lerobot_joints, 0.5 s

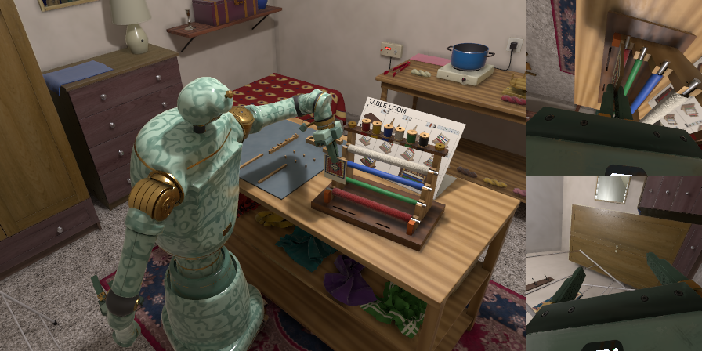R joints 3 35 -107 49 -83 107 -146, -229 -271 667, -79 45 41, -14 52 -85, 110. L joints 78 69 -42 130 129 -125 87, 452 298 1006, 32 -8 -94, 22 97 0, 5. Torso joints 229. Base. Camera 798 -875 1767, -40 73 -56, 90 44 -7
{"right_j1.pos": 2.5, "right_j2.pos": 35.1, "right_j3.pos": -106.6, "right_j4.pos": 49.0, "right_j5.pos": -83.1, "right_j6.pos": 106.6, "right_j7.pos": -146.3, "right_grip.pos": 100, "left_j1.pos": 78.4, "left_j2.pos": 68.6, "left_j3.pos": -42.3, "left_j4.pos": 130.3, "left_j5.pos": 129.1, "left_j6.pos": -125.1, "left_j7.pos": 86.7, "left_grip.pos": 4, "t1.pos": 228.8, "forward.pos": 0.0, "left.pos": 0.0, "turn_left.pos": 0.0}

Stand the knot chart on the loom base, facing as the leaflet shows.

{"right_j1.pos": 2.5, "right_j2.pos": 35.1, "right_j3.pos": -106.6, "right_j4.pos": 48.9, "right_j5.pos": -83.1, "right_j6.pos": 106.6, "right_j7.pos": -146.3, "right_grip.pos": 100, "left_j1.pos": 71.8, "left_j2.pos": 57.6, "left_j3.pos": -46.3, "left_j4.pos": 124.6, "left_j5.pos": 113.0, "left_j6.pos": -122.4, "left_j7.pos": 86.0, "left_grip.pos": 0, "t1.pos": 228.9, "forward.pos": 0.0, "left.pos": 0.0, "turn_left.pos": 0.0}
